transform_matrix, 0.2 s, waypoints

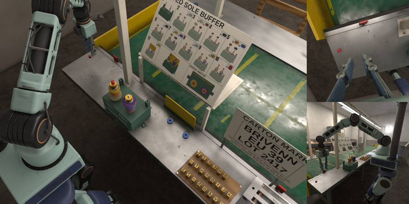R 483 403 126, -1 0 -100, 1 -100 0, 28. Base. Camera 36 -508 1060, 40 41 -82, 72 -70 0
matrix: 1.000 0.014 -0.012 0.483 0.014 -1.000 -0.003 0.403 -0.012 0.002 -1.000 0.126; gripper: 0.028
base: 0.000 0.000 0.000

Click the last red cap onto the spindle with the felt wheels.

matrix: 1.000 0.015 -0.003 0.496 0.015 -1.000 0.006 0.443 -0.002 -0.006 -1.000 0.097
